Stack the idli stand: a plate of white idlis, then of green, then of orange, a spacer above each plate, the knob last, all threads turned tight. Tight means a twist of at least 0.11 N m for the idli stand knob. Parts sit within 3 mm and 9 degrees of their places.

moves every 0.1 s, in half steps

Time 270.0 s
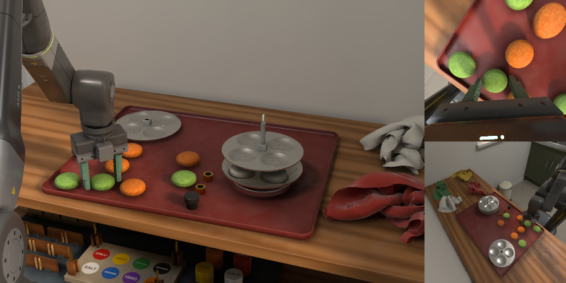C528 R439673525495599509589500546057e423538469

hold
R501500498500500500497
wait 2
R501490498
R501474498500500500497
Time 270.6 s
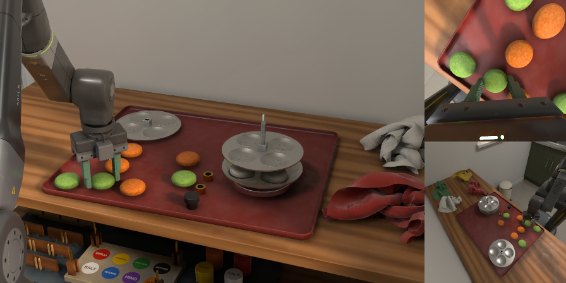C528 R439671525495599509589500546054e423538468

R509458496500500500496
R525448495500500500508
R551450493
R581460489
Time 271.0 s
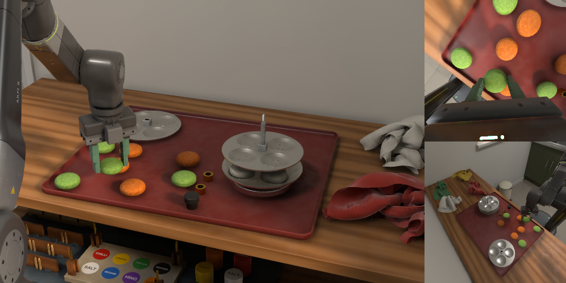C528 R447661524495599509589500546052e426533462

R600470488
R605474486498502499500
R605474486
R605476486
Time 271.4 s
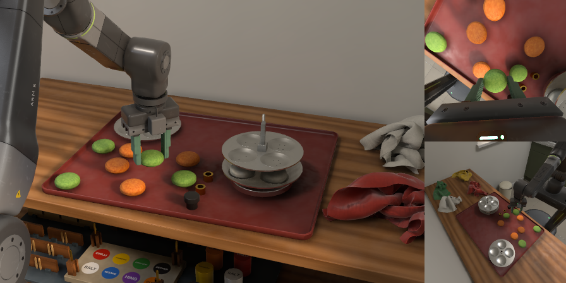C528 R470655521495600508589501546052e437533459

R605478486
R602478487499500497500
R602478487
R605478486498500499500
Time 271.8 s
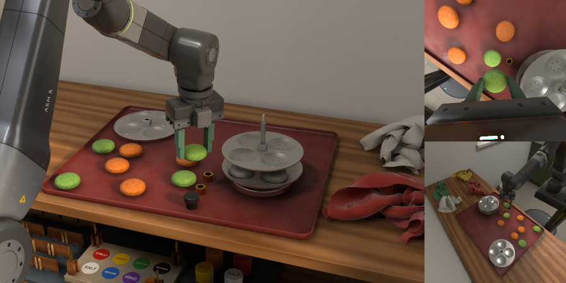C528 R493650519496600508589500546053e448534457

R605480486498500499500
R605484486
R605488486499500497500
R607492487
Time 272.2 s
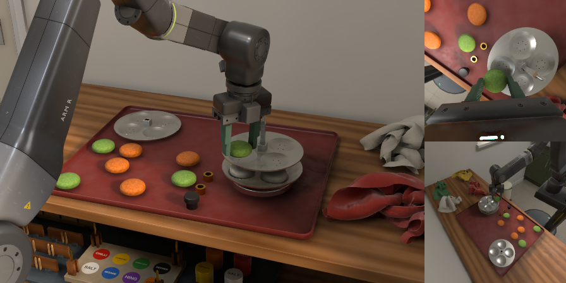C528 R517647516496600507589500546053e460539458

R598500496
R585508507504500502500
R559516513505500503500
R528526508
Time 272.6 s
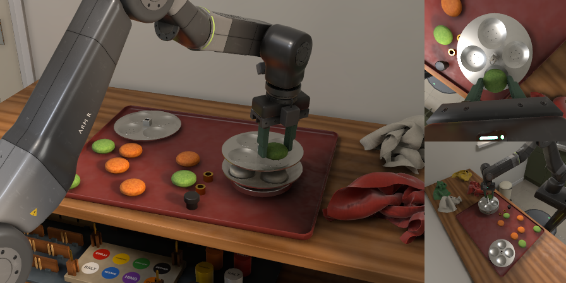C528 R534650517494599508589501546053e471548461

R504522502
R498510499
R496500498501500498500
hold
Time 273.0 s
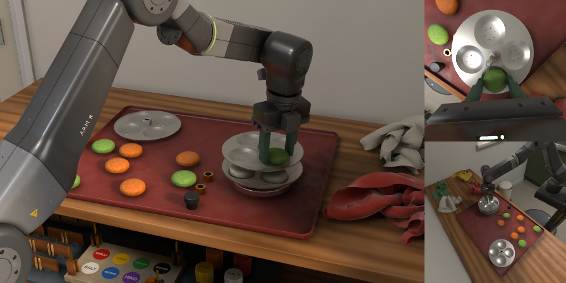C528 R534653518495599509589500546053e472550462

hold
R498502499
R498504499502500501510
hold
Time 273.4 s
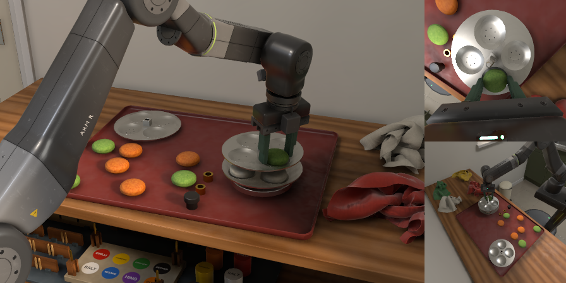C528 R534654518495599510589500546053e472550462

hold
hold
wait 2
R496496498
R497484496
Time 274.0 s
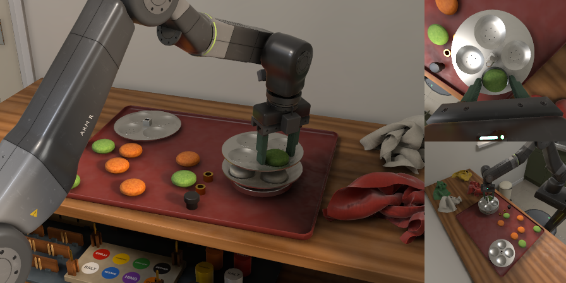C528 R533653518495599510589500546063e472550462

R491470495498502499500
R463464494498512499500
R430468492496520498500
R409480501496522498500
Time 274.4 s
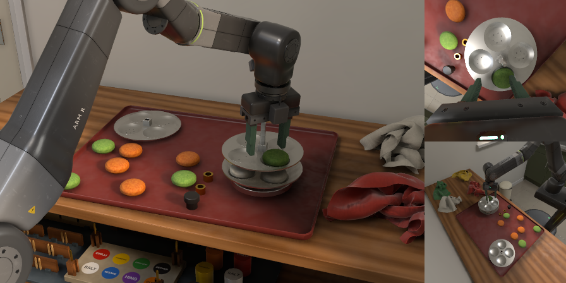C528 R526647517496600508592500538063e466543459

R400492512496518498500
R401502528496510498500
R403508541
R408512548497498501500
